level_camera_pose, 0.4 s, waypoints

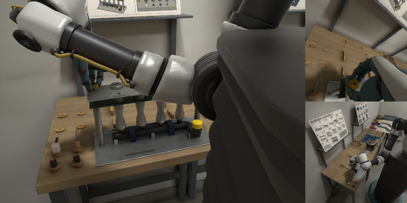R -156 199 519, 0 100 0, 16 -1 99, 21, tips 15 29 124, 24 64 125, 6 64 125, -10 41 57, -22 42 51. Base. Camera 393, -1 44 90, 100 2 0
R461550380500600500516499599021t500500500i500500500m500500500r500500500l500500500 B500500500

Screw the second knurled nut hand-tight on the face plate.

R461550380500600500515500599026t501498500i500503500m500502500r500500501l500498502
